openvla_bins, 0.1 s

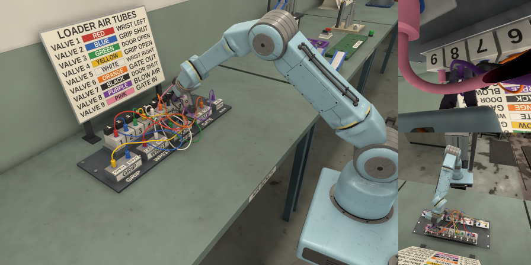R -92 -135 1145, -40 37 84, -74 41 -54, 11. Base. Camera 1472, -3 -82 -57

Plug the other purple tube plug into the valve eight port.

128 125 126 130 127 129 76 128 128 128
